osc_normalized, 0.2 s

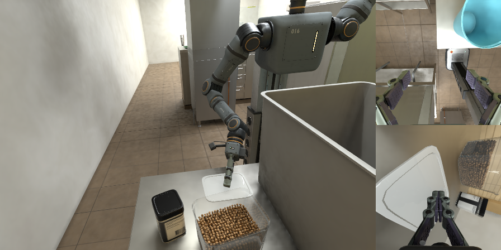R 462 -415 22, 73 -38 -57, 51 -26 82, 0. L 402 337 444, 0 0 -100, 0 -100 0, 106. Camera 971 -574 540, -89 5 -46, 10 99 -7

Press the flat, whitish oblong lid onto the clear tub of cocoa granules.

[-0.130, -0.001, -0.009, 0.000, 0.000, 0.000, 0.99, 0.000, 0.000, 0.000, 0.000, 0.000, 0.000, -1.00]
